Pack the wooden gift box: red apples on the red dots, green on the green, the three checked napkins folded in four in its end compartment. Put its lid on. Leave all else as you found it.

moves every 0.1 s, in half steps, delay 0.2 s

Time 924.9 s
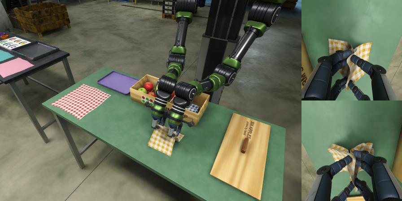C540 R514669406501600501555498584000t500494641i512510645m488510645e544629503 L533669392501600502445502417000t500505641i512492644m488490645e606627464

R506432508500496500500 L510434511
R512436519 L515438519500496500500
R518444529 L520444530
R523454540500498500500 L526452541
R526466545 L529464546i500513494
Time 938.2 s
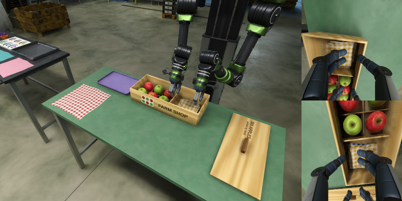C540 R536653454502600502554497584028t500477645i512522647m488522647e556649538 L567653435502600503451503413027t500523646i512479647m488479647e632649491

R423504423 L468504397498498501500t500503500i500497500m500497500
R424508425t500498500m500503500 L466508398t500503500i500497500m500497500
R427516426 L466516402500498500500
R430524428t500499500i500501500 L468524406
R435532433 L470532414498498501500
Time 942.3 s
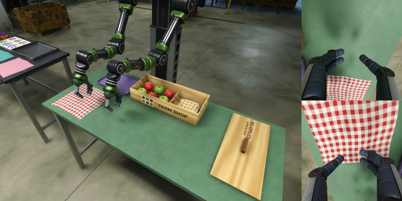C540 R396670474501600501555498583037t500472646i512527647m488527647e436630568 L447670444502600502453503412038t500528646i512473647m488473647e512630522

B500450500
B500455500
B500460500
B500466500
B500472500
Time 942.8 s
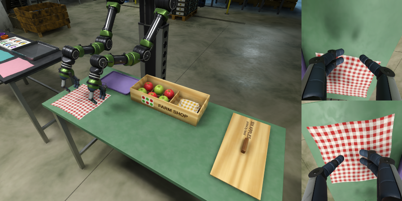C540 R370670490502600501555498583037t500472646i512527647m488527647e411630583 L422670460502600502453503412038t500528646i512473647m488473647e487630537

B500478500
B500485500
B500492500
hold
hold
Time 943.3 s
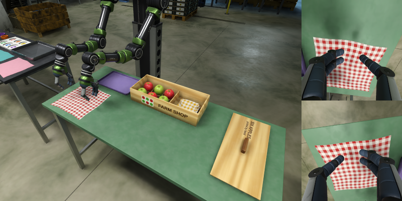C540 R358670497502600501555498583037t500472646i512527647m488527647e399630590 L410669467502600502453503412038t500528646i512473647m488473647e474630545

hold
hold
hold
R500504504 L500504504
R502512504 L504512503
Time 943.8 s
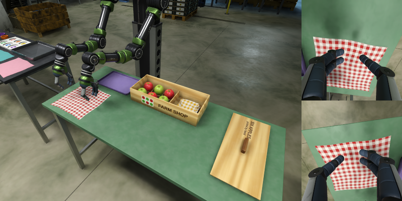C540 R358670497501600501555498583037t500472646i512527647m488527647e398630591 L410670467501600502453503412038t500528646i512473647m488473647e474630545

R506526503 L507526505500502500500
R506538503 L510538506
R507546505500498500500 L509546509500502500500
R506550506 L508548507498502501500
R505546504 L506546506
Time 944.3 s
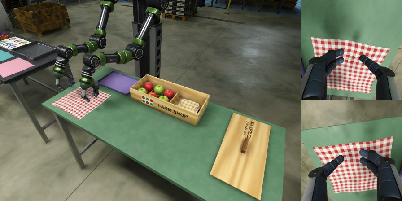C540 R358674497501600501555498583037t500472646i512527647m488527647e399631591 L410674468502600502452503412038t500528646i512473647m488473647e475631546

R504542503 L505542504500502500500
R504534503 L504536503
R502530504 L504530503
R501522502 L501522502
R501516502 L501516502
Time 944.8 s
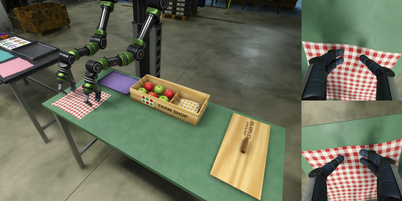C540 R359684498502600502554498584037t500472646i512527647m488527647e399632593 L411684468502600502451503413038t500528646i512473647m488473647e476633548

R501510502 L501512502
R501510502 L501508502
L502508504
Ri500499500m500499500 Lt500499500i500501500m500501500
Rt500504499i500496499m500496499 Lt500496499i500504499m500504499
